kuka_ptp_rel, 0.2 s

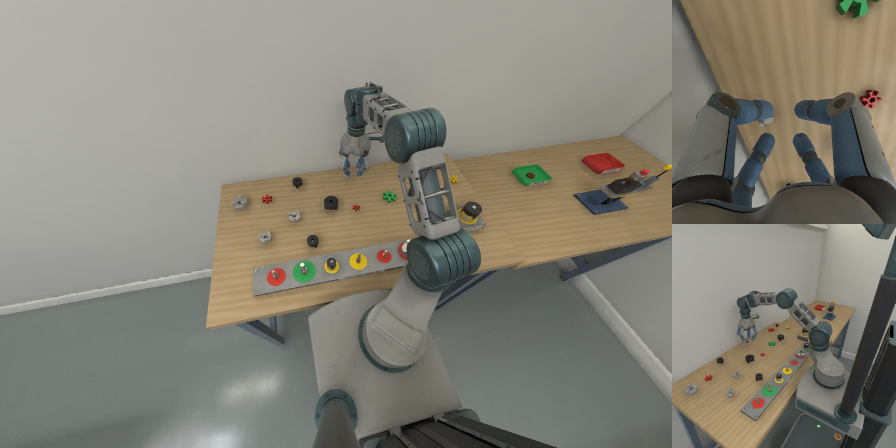R joints 48 -55 44 66 0 71 -115, 654 -63 74, -1 0 -100, -53 85 0, 41, tips 0 -31 157, 30 0 157, 0 30 157, -30 0 157. Torso joints 576. Base. Head -12 56. Camera 10 148 685, 54 -12 -83, -21 -98 0

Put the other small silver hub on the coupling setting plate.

PTP_REL {A1 -4.70, A2 5.69, A3 4.11, A4 -6.31, A5 -1.52, A6 2.16, A7 -3.59}
GRIP(41.7)
